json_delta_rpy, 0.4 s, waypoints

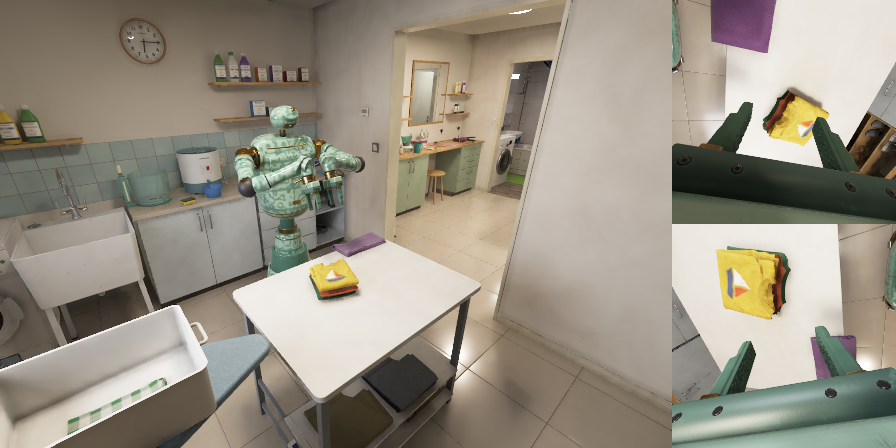R 501 -101 1118, 35 -1 -94, -94 0 -35, 70. L 500 32 1118, 35 -1 -94, 94 1 35, 70. Base. Camera 1688 -868 1637, -73 55 -40, 61 79 -2

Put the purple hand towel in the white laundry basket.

{"right": {"position": {"x": 0.0, "y": -0.4, "z": 0.0}}, "left": {"position": {"x": 0.0, "y": -0.4, "z": 0.0}}, "base": {"forward": 0.0, "left": 89.4, "turn_left": 0.0}}
